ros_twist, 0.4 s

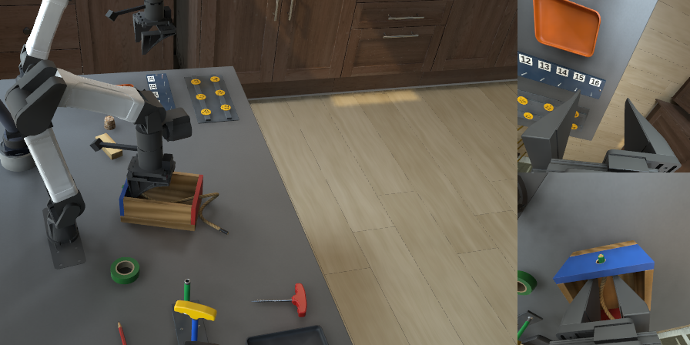R 241 -257 55, 2 -4 -100, 46 89 -2, 24. L 397 296 125, -1 -1 -100, 0 100 -1, 75. Camera 21 -1327 1075, 34 67 -66, 92 -38 9

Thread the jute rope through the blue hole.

right_twist: {linear: {x: 0.085, y: -0.039, z: 0.067}, angular: {x: 0.00, y: -0.03, z: 0.01}}
right_gripper: {position: 0.024}
left_twist: {linear: {x: 0.000, y: 0.000, z: 0.000}, angular: {x: 0.00, y: 0.00, z: 0.00}}
left_gripper: {position: 0.075}
